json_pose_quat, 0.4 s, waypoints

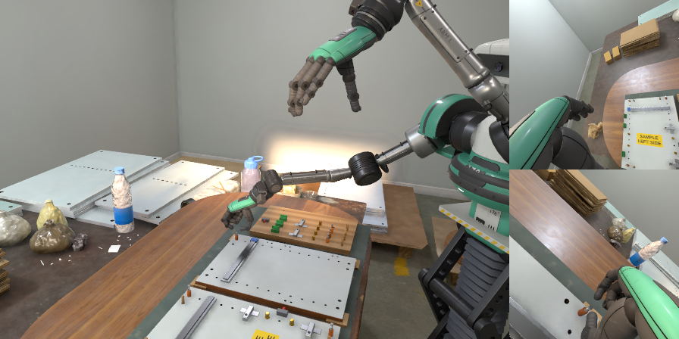R 646 -391 243, 7 -1 -100, 91 -41 7, 10, tips 18 29 106, 18 64 108, 7 44 74, -10 40 66, -22 40 59. L 597 142 768, 0 0 -100, -100 0 0, 96, tips 15 12 123, 21 -106 124, 4 -106 125, -13 -107 122, -28 -104 102. Base. Camera 883 765 884, -23 -91 -33, -97 24 2
{"right": {"position": [0.646, -0.391, 0.243], "rotation": [0.023, 0.841, 0.541, 0.024], "gripper": 0.010, "thumb": [0.018, 0.029, 0.106], "index": [0.018, 0.064, 0.108], "middle": [0.007, 0.044, 0.074], "ring": [-0.010, 0.040, 0.066], "little": [-0.022, 0.040, 0.059]}, "left": {"position": [0.597, 0.142, 0.768], "rotation": [0.001, 0.708, -0.707, -0.001], "gripper": 0.096, "thumb": [0.015, 0.012, 0.123], "index": [0.021, -0.106, 0.124], "middle": [0.004, -0.106, 0.125], "ring": [-0.013, -0.107, 0.122], "little": [-0.028, -0.104, 0.102]}, "base": [0.000, 0.000, 0.000]}

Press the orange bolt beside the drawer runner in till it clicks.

{"right": {"position": [0.630, -0.384, 0.245], "rotation": [0.005, 0.841, 0.541, 0.002], "thumb": [0.018, 0.028, 0.106], "index": [0.017, 0.064, 0.108], "ring": [-0.010, 0.040, 0.065], "little": [-0.021, 0.039, 0.059]}}
